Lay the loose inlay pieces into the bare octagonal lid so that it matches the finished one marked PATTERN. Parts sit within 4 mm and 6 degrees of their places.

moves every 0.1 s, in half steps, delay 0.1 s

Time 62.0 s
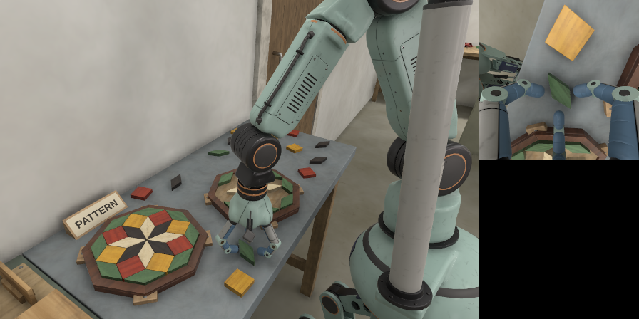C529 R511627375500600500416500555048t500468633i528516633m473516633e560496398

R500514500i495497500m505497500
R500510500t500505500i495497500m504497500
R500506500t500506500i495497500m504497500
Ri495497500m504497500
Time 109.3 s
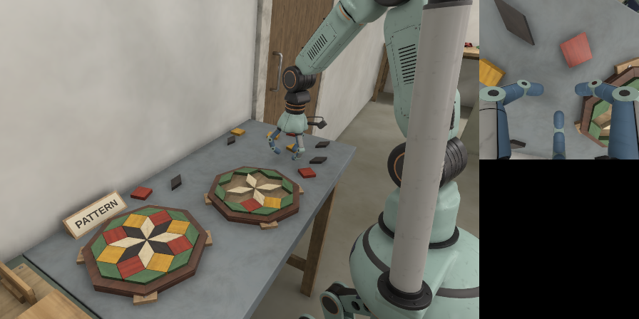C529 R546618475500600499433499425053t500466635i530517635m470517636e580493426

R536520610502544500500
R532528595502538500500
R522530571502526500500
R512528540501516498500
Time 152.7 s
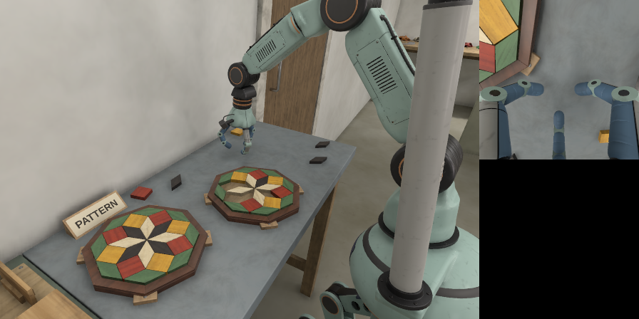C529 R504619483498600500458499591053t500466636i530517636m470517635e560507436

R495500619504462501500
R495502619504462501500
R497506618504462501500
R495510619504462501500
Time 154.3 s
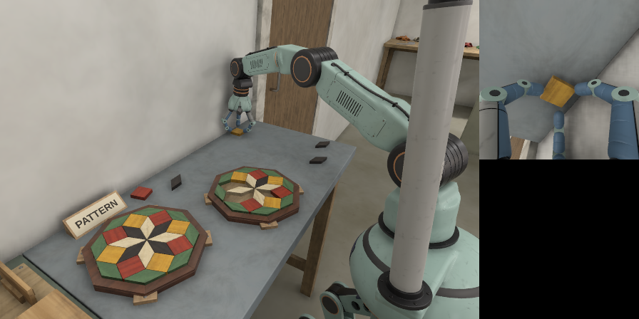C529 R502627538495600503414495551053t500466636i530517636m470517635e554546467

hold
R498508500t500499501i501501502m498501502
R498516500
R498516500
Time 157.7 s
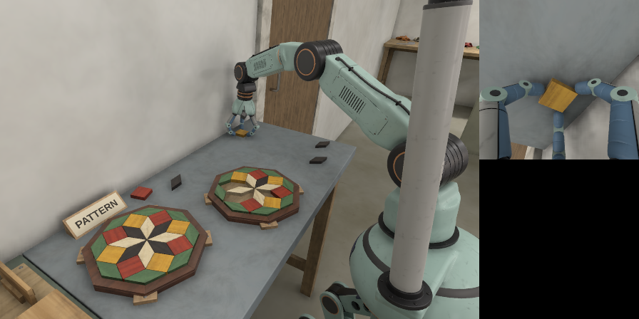C529 R506630536496600502413495550054t500466637i531517638m469517638e555541466

R500486500t500499500
R500484500t500498501m500501500
R500488500500492498500i500501500
R500494502499480494500
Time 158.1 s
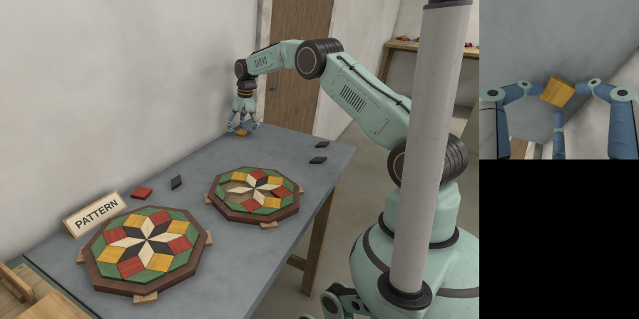C529 R506627536495600503413495549055t500465637i531517638m469517638e556540465

R499500502496474493500
R499502502497476495500
R500502502499484496500
R500500500500492498500
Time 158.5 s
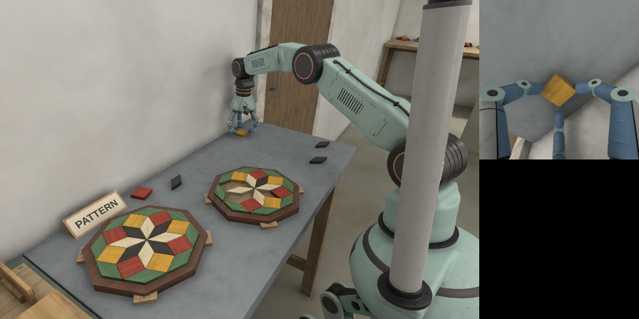C529 R506627536499600500406499534056t500464637i531518638m469518638e554544467

hold
hold
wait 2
R499506502
R499514502500502500500
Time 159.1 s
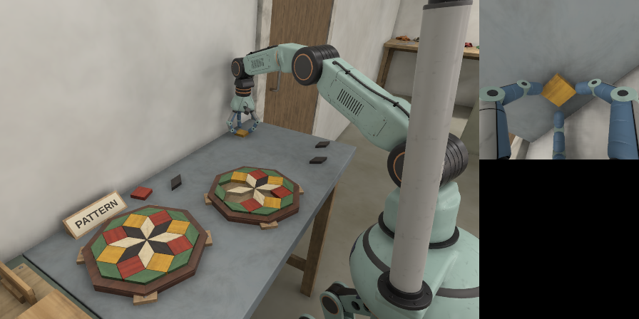C529 R506627536500600500405500532056t500464637i531518638m469518638e554544467

R500514502
R500510500
hold
R500502500
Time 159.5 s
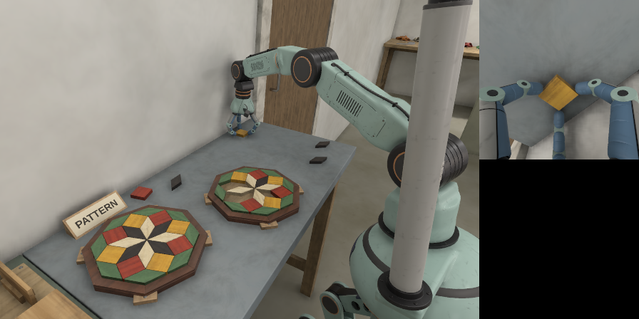C529 R505630536500600500405500532056t500464637i531518638m469518638e554546467

hold
R500500500
Rt500502499i496498495m504498495
Rt500505495
Ri496498496m504498496
Rt500502498i501500500m499500500
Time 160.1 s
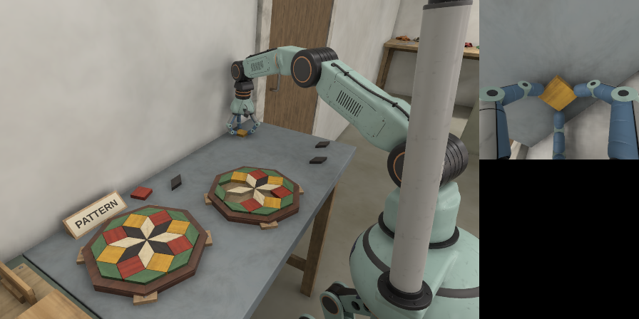C529 R505630536500600500405500532049t500467635i528516634m472516633e554546467

Rt500499503i498499500m502499500
Rt500500503i496497499m504497499
hold
Rt500503498i495497497m505497497
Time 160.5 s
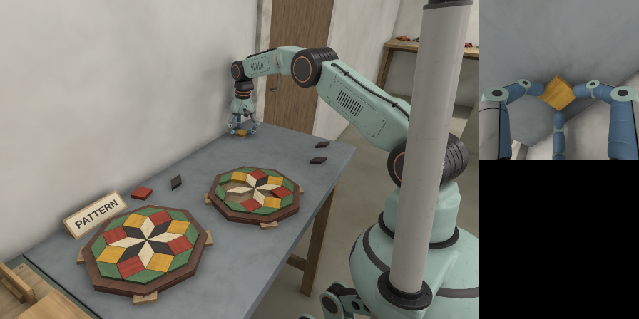C529 R505629536500600500405500532048t500467636i527515634m473515633e554546467

Ri495498497
Rm505498498
hold
R500498500
R500486500
R500470498
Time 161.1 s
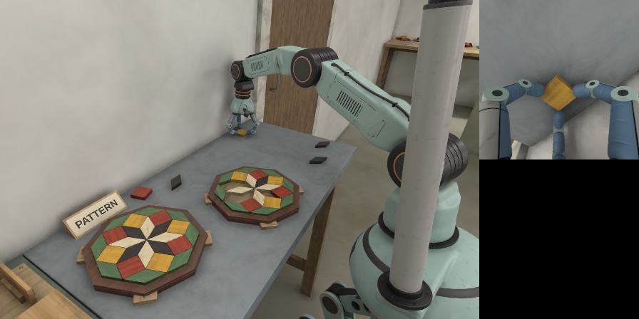C529 R505629536500600500405500532047t500468635i527515633m473515633e554546467

R500460485500498500500
R499460465500496500500
R496466427500492500500i496499498
R493476392500490498500
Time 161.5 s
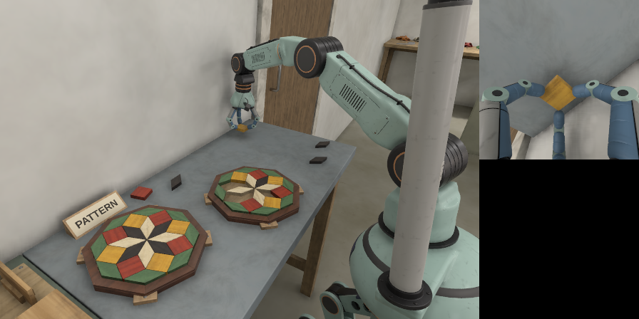C529 R505621531500600500405500530047t500467635i527515633m473515633e555539464

R492484372500488498500
R493490368500488500500
R493496368498488500500
R493498366498488499500
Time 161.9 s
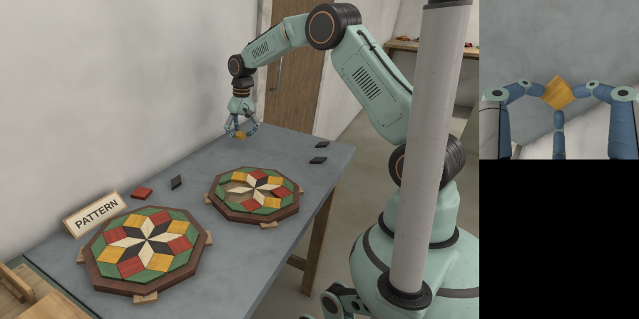C529 R504618503500600501402500522047t500467635i527515632m473515633e557518449

R493500368498486499500
R493500366498486499500
R493500366498488500500
R493500368498488500500
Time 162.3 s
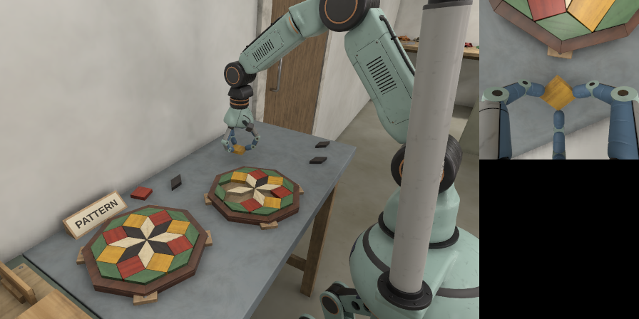C529 R502618474500600501401500512047t500467635i527515632m473515633e559506434

R493500368498488499500
R493502366498488499500
R493504366498486500500
R492506370498488500500
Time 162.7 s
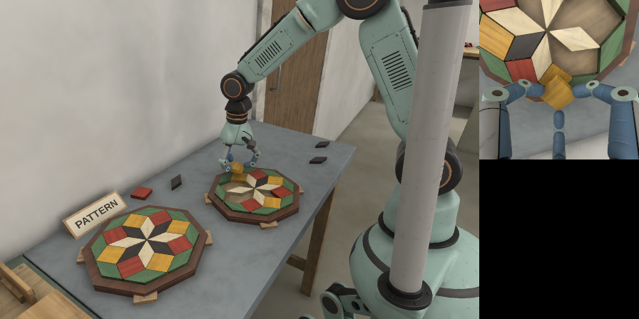C529 R501618442500600501400500501047t500467635i527515632m473515633e563498419

R494508386498490499500
R495512406498490499500
R495512441
R496510470498498500500
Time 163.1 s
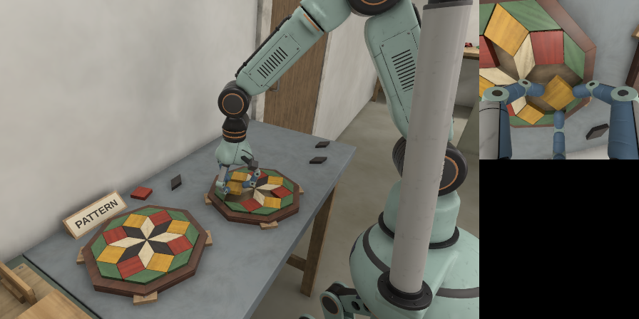C529 R501620423501600501400501495047t500467635i527515632m473515633e562497414

R499506490
R500504498
R500502500498500500500
hold
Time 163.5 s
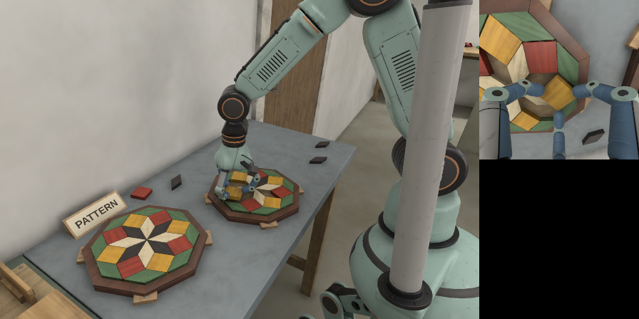C529 R500621420500600500400500494047t500467635i527515632m473515633e561497413

Rm504496497
hold
hold
R498502499503498495500
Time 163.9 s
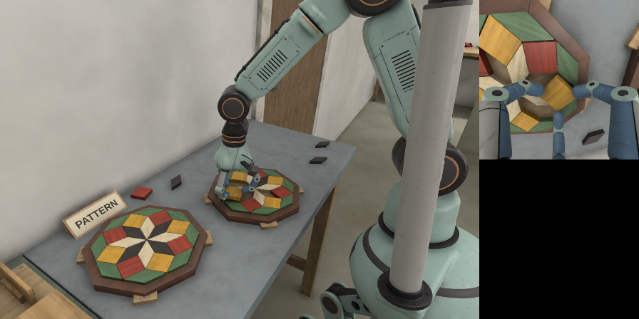C529 R500621420500600500400500494047t500467635i526515632m472515633e561497413

R497506497506496492500
R498508499507498494500
R500508500
R500508500
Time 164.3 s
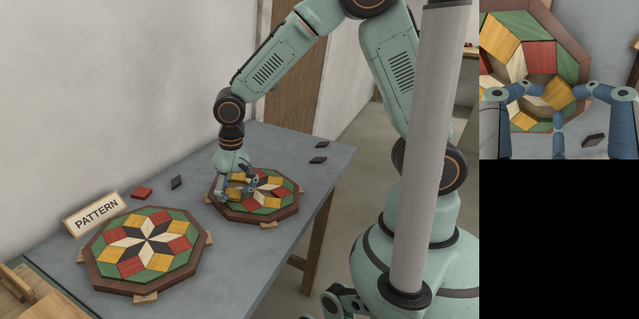C529 R500623420504600503400504493047t500467635i526515632m472515632e559498413

R498508500
R498506500500498500500
R500504500
Ri497499499m505498498
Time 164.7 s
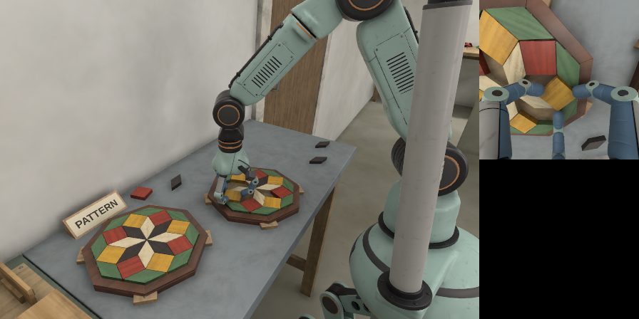C529 R500624420504600504400504492047t500467635i526515632m472515632e558499413

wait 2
Rt500502499i498500499m503499499
Rt500499500i499500500m500499500
Rt500497503i502501501m498501502
hold
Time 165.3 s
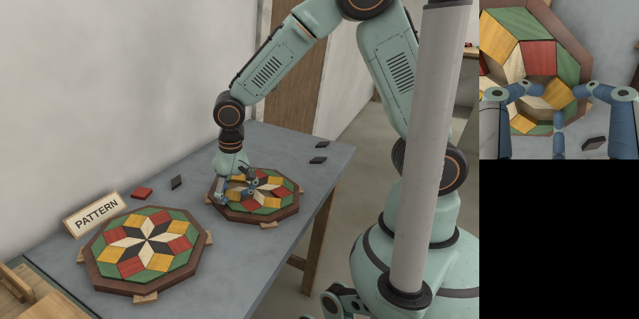C529 R500624420504600504400504492048t500467635i526515632m472515633e558499413

Rt500499501i503502503m498502503
Rt500501498
R500496500t500501498m499501501
R500488500i501501501
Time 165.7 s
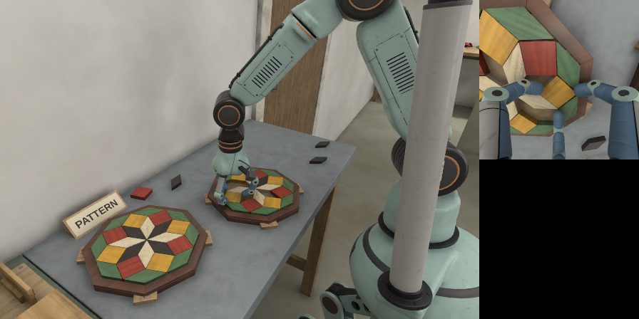C529 R500624420504600504400504492052t500465636i529516634m470516635e558499413

R492482500500502500500
R480480501500508500500
R454484506499518502500
R420488508499530504500
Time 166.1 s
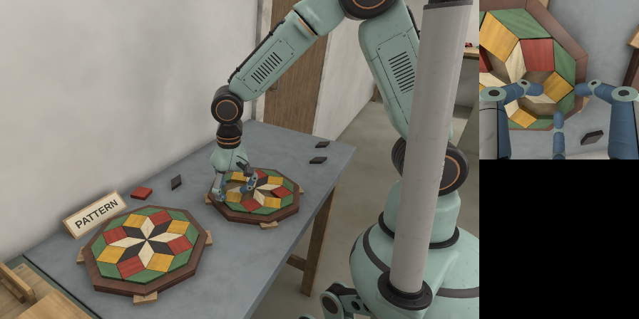C529 R498621420504600503400504495053t500466635i529517635m470517636e559499413

R395492510501540504500
R385494511501544504500
R383498509500546506500
R385500511500546506500
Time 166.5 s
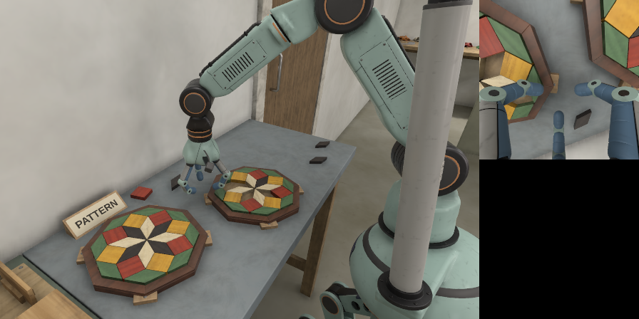C529 R477619422503600503402502522053t500466635i529517635m470517636e547507413

R383504511500544506500
R383510511500544506500
R391520511499542504500
R407528509499536504500
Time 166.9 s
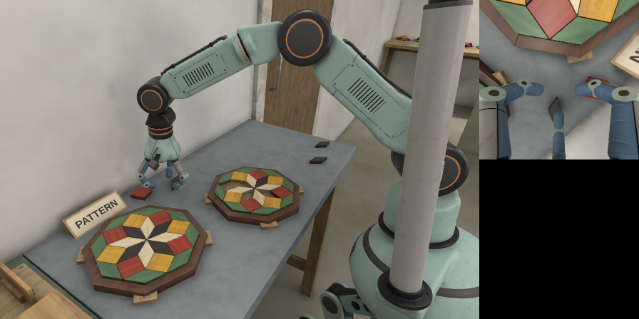C529 R452619424500600502415499553053t500466635i529517635m470517636e531523414

R434532507499526504500
R462528504499514504500
R484518502501506504500
R494508501500502502500
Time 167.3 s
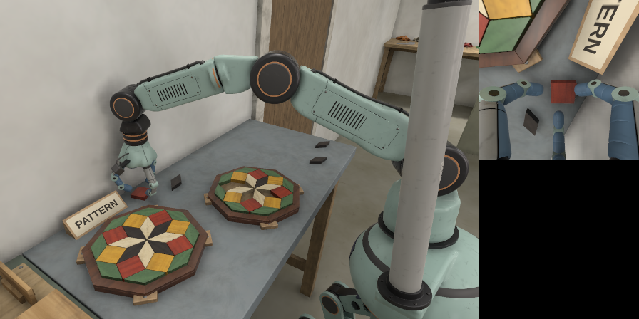C529 R437625425499600501428498569053t500466635i529517635m470517636e521541414

hold
R500502502
hold
R500500500
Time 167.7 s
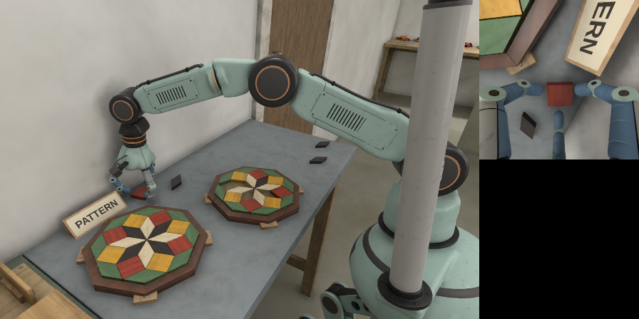C529 R436627426498600501429498570053t500466635i529517635m470517636e520542414

hold
hold
hold
R498510500t500499501i502501502m499501502
R496518501
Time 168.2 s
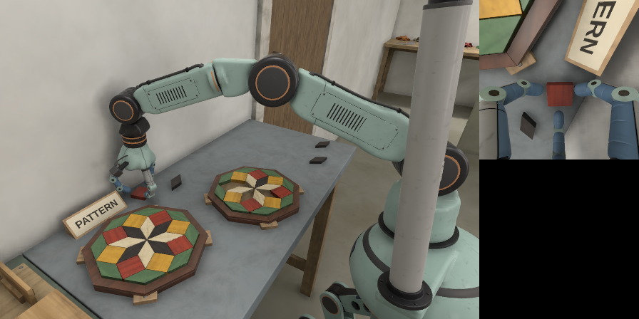C529 R436627426498600501429498570053t500466635i529517635m470517636e520542414

R496518501
R498512500
hold
hold
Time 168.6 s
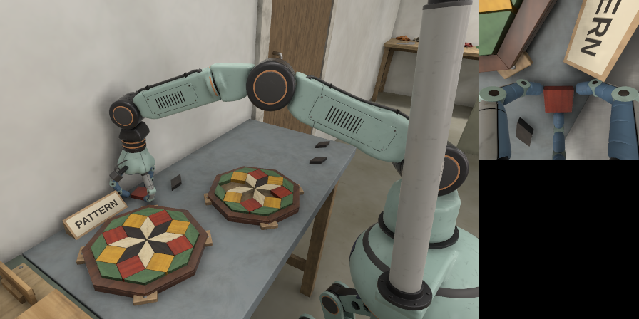C529 R435630426498600501429498570056t500465636i531518637m469518638e519544414

hold
Rt500505496i495497495m504498495
hold
Rm504498496
Rt500500502i499499501m501500501
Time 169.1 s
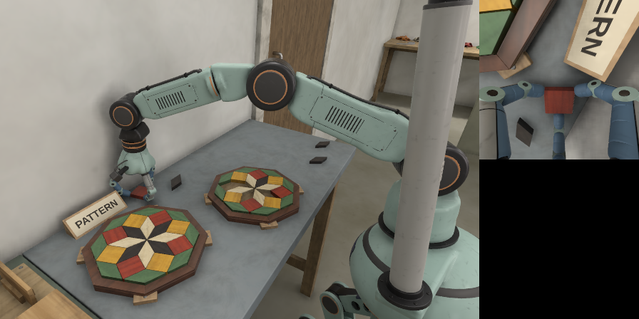C529 R435630426498600501429498570050t500468633i529517634m471517634e519544414

Rt500502501i496497500m504498500
hold
Rt500504498i495497498m504497498
hold
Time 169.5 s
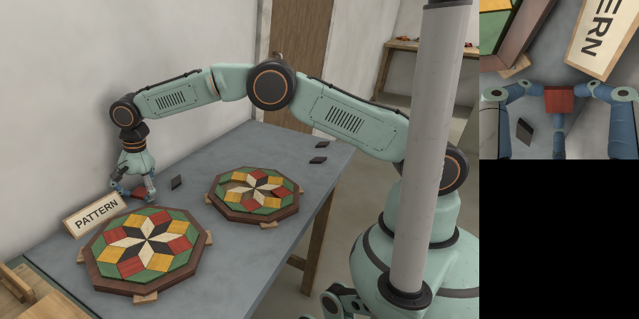C529 R435630426498600501429498570049t500467635i528517635m473516634e519544414

R505500505i496497498
R516500513
R525500518t500503498i497496498
R527500518
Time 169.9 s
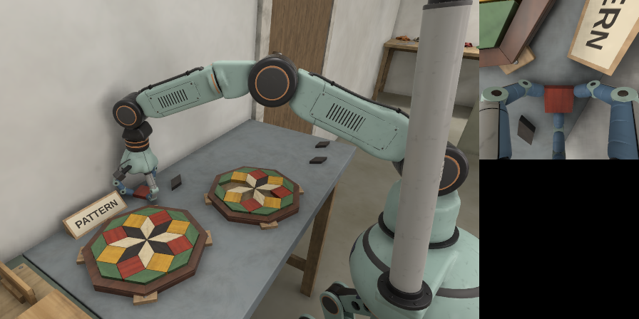C529 R437630428498600501429498570048t500468634i527517634m473515634e520542415

R520500513
R508500508
hold
R500500500
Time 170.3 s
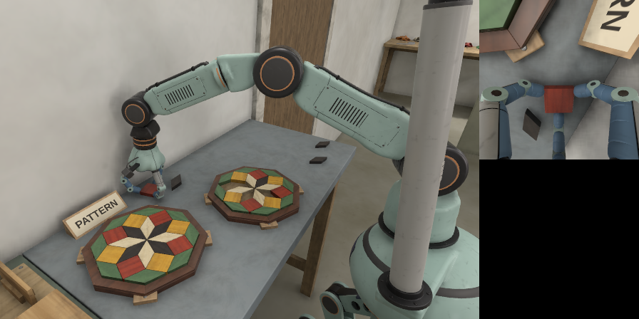C529 R441630430498600501429498570048t500468634i528517634m473515634e523538416

Ri497495498m502499500
Rt500502499i498498499m501500500
Rt500501500i499500500m500499500
Rt500498503i502501503m498501500
Rt500495506i503502505m496502502
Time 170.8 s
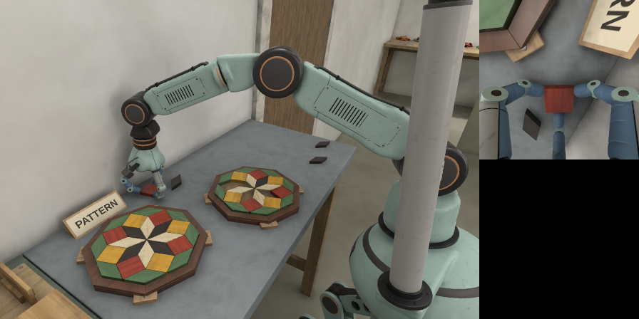C529 R441630430498600501429498570048t500467634i528517634m473515634e523538416

Rt500495505
Rt500499501i501500501m496503504
Rt500497501
Rt500499499
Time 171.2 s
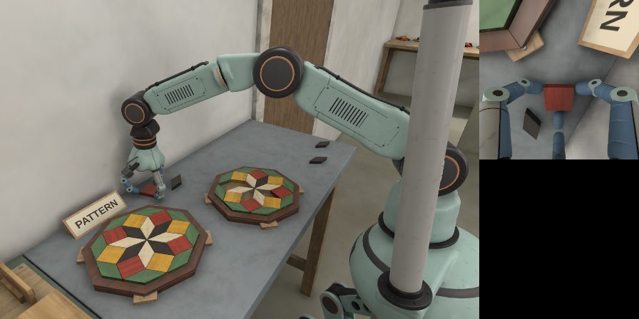C529 R441630430498600501429498570056t500464638i531519639m469517636e523538416

R500498500t500499499
R500490500t500499498
R500484500t500500499
R500484500t500500501
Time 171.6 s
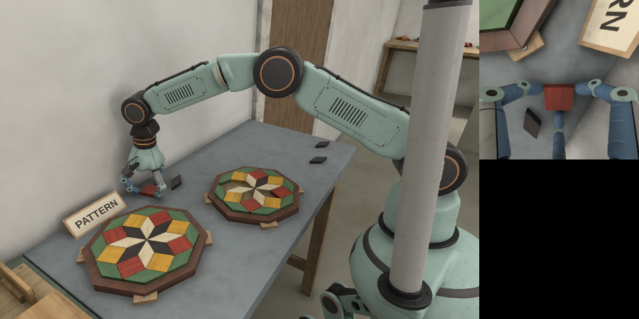C529 R441628430498600501429498570057t500464636i531518638m467519638e523537416

R500490500500490500500i501500500m501500500
R496494501500470498500
R497498503499460496500
R497502503499462496500
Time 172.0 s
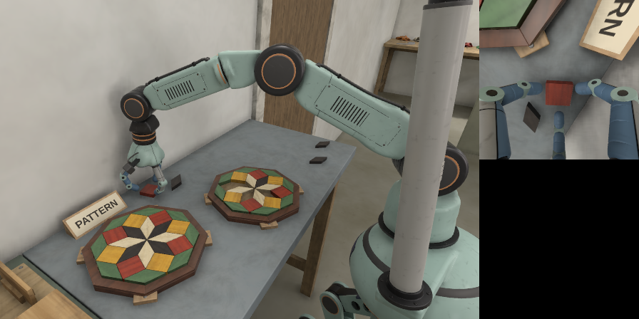C529 R440626430499600501419499559057t500464638i531518638m468519638e523538416

R499502502500474498500
R500500500500488498500
hold
hold
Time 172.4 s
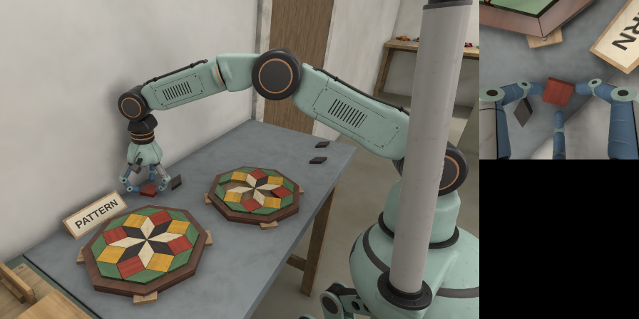C529 R440627430500600500411500546057t500464638i531518638m468519638e522539417

hold
hold
R498508500500502500500
R496514499
R496514499500502500500
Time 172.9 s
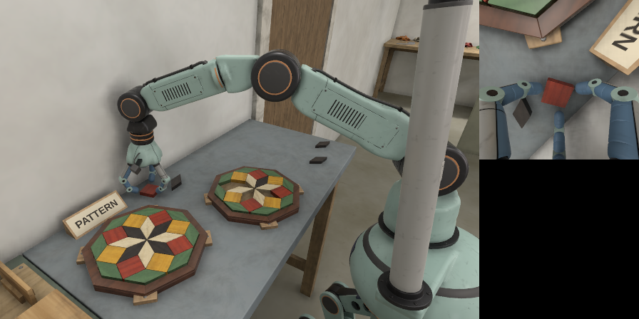C529 R440628430501600500411501546057t500464638i531518638m468519638e522540417

R498510499
R500506500
hold
hold
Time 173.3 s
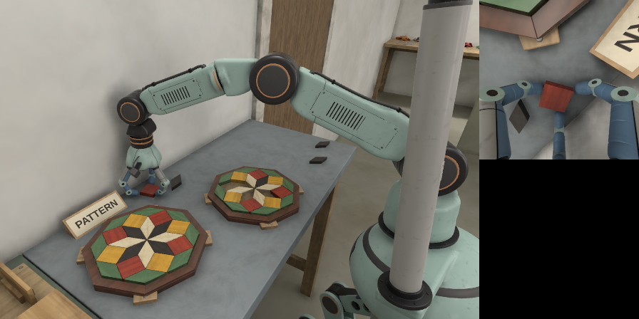C529 R440630430501600500412501547057t500464638i531518638m468519638e521542417

hold
Rt500504496i496498495m504497495
Rt500505495
Ri496498496m504497496
Rt500501499i500500501m501500500
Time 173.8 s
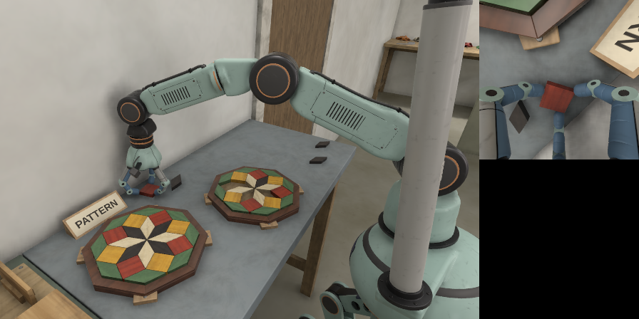C529 R440630430501600500412501547050t500468634i528516634m471516634e521541417

Rt500499503i497498500m503499500
R500500500t500500503i495497499m505498499
Rt500501502
Rt500503498i495498497m505498497
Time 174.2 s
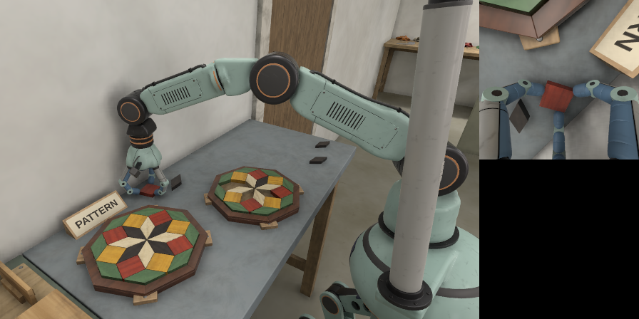C529 R440629430500600500412500547048t500467636i527515634m472516634e521541417

hold
Rm505498497
hold
R500492500
R500478500
R508464500500496500500
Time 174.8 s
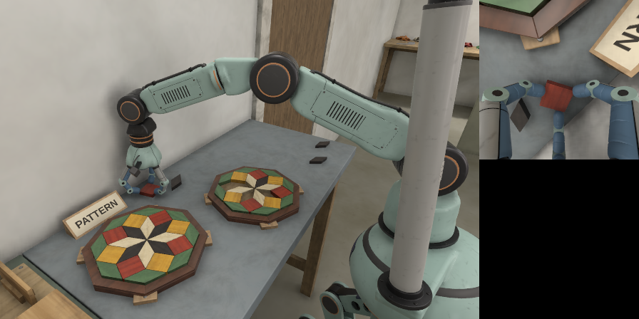C529 R440628430501600500412501547047t500468634i527515633m473515633e521541417

R523460500500490500500
R552464503500476500500
R590470504500458500500
R619478505500446500500
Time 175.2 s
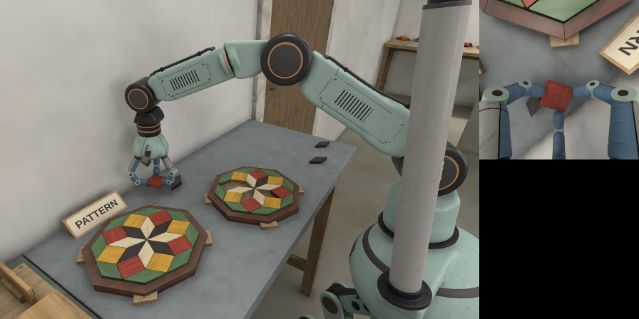C529 R448621431500600500406500535047t500468635i527516633m473515633e527531417

R631486506500442500500
R631496506500440498500
R631502504501440498500
R625506503501442498500
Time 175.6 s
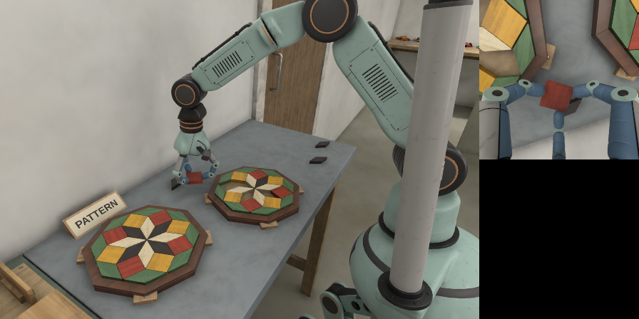C529 R476618432499600500400499491047t500468635i527516633m473515633e545510418

R607510506500450498500
R575512504500464498500i496497498m504499499
R542512502500480498500
R519508501500492498500t500503499
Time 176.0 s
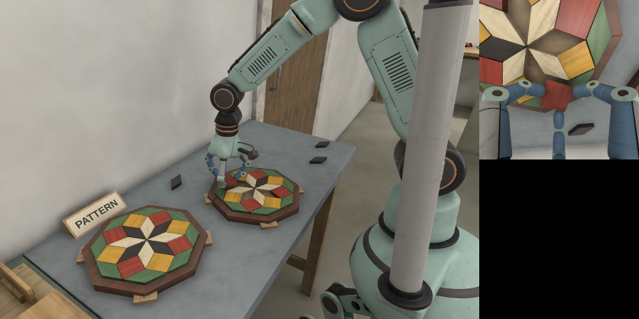C529 R496620433499600500408499460047t500468635i527515633m473515633e559500417

R506504500m503499499
R502502500501500498500
hold
hold
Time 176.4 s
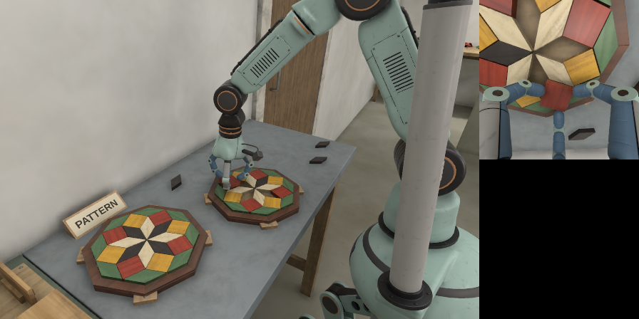C529 R498621433500600500409500458047t500468635i527515633m473515633e559499417

hold
R496500501507502504500
R494500501512502507500
R496500499510502506500
